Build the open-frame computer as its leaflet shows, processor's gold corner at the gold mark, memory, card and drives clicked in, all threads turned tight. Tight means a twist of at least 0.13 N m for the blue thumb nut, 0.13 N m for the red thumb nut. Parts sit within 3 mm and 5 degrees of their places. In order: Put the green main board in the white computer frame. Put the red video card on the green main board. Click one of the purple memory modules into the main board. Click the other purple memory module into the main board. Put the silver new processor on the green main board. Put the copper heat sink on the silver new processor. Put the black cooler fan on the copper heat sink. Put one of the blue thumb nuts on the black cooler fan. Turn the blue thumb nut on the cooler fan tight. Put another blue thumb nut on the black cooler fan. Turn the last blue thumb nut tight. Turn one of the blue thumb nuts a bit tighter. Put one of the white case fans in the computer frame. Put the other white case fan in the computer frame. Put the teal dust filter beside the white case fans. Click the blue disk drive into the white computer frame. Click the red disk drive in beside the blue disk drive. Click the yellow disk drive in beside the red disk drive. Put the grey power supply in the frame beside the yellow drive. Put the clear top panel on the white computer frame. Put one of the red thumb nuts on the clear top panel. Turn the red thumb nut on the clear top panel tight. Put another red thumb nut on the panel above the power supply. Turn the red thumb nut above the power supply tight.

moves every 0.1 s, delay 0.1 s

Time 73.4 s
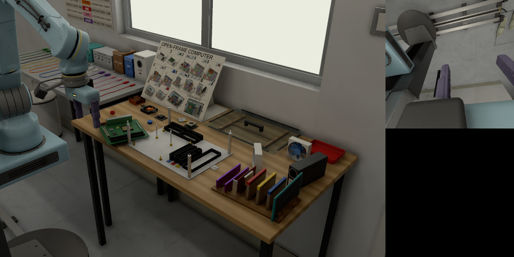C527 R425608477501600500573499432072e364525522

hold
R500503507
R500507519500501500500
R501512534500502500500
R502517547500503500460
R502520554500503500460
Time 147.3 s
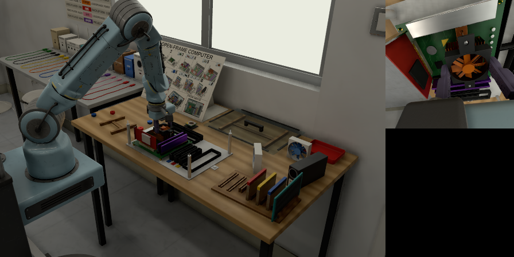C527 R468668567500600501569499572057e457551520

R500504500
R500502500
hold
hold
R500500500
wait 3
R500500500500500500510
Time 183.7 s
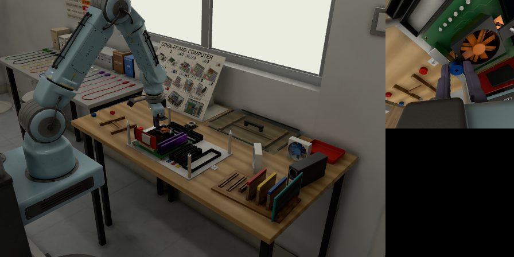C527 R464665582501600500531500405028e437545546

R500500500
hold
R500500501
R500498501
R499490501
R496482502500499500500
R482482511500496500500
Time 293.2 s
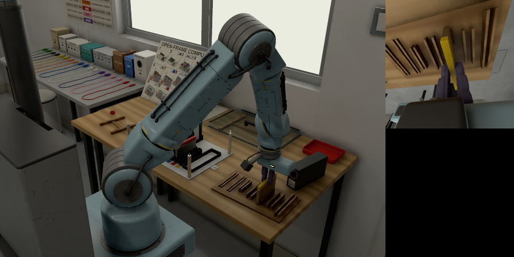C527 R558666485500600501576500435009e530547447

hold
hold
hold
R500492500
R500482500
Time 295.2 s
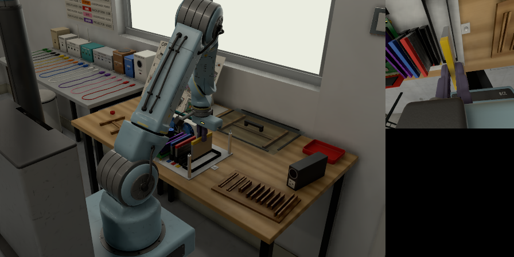C527 R505655536500600501573501431009e503543481

R481507519
R491507510
R495505504
hold
hold
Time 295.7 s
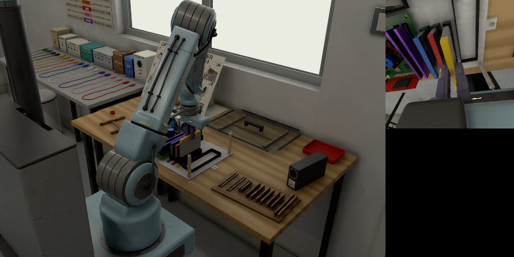C527 R499658542500600501573501431009e501546486

hold
R501501500
R500504500
R500505500500501500500
R500505500
R500505500
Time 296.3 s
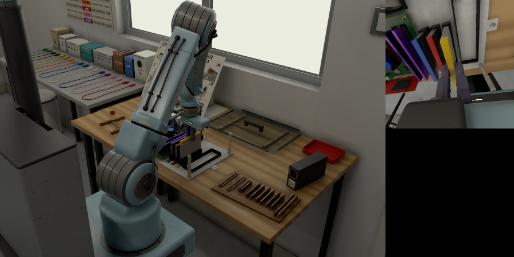C527 R499660542500600501572501431009e502547487

R500506500
R500506500
R500506500
R500505500
R500505500
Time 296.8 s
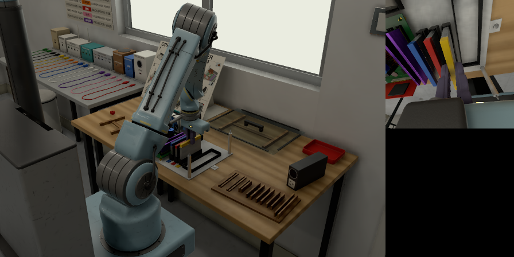C527 R499663542500600501572501431009e502549489

R500505500
R500506500
R500506500
R500505500
R500505500
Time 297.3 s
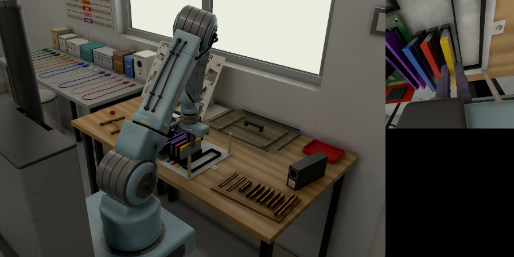C527 R499666542500600501572501431009e502550491

R500507500
R500508500
R500511500
R501513500
R501516500
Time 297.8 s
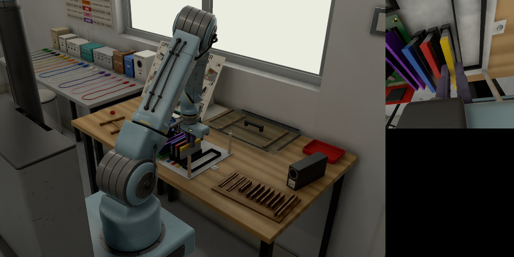C527 R499666542500600501572501431009e502551492

R501518500
R501501501
hold
hold
hold
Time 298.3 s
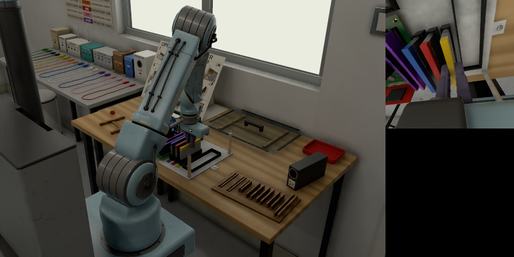C527 R499666542500600501572501431009e502551491

hold
hold
R500500500500500500500
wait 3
R500500500500500500510
R500500500500500500506
hold
hold
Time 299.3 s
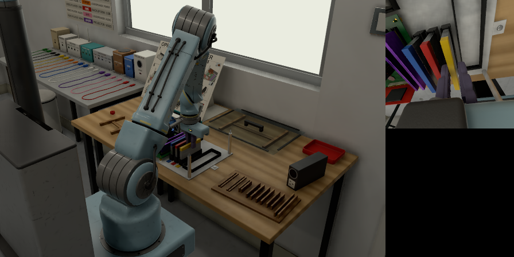C527 R499666542500600501572501431015e502550491

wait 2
R500499501500500501500
R500491501
R502483499
R513478495
R529480492500501500500
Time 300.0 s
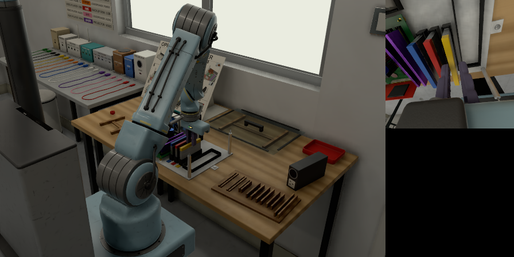C527 R500661541499600501572501431015e503547487

R544487488500502500500
R551495485500502500533
R554499484500502500500
R555499484499503500500
R555500485499504500500
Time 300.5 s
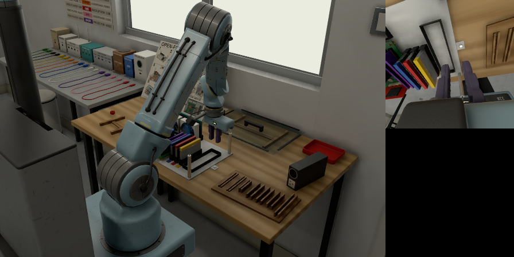C527 R525656534499600501570501428032e514547477

R556500484500504500500e526510483
R555499484500503499500e526511483
R555499484500503499500
R555500485500504500500
R554500484500504500500
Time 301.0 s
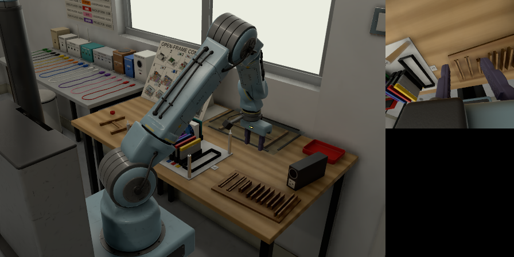C527 R556656525500600501565501424048e528554469

R555499484500504499500
R555499484500503499500
R553500485500502500500
R548500487500502500500
R538500490
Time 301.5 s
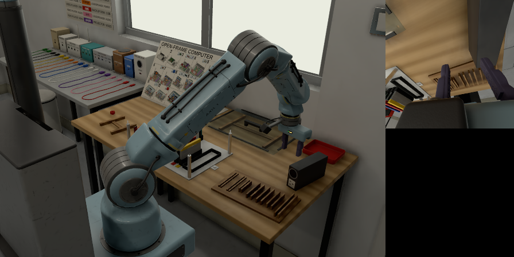C527 R585656517500600500560500420048e539564464

R524501493500501500500
R513502496
R506503498
hold
hold
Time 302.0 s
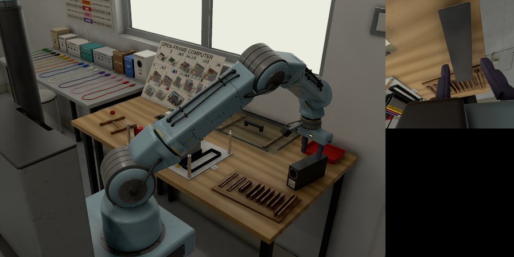C527 R595657514500600500559500419048e543568464

hold
R500508500500501499500
R500516500
R500519501
R500516500
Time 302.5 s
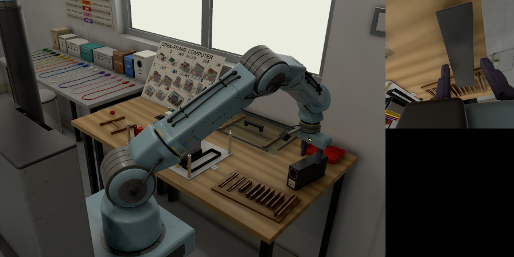C527 R595662514501600500558500419048e544570465

R500512499
R501508498
R501505499
hold
hold
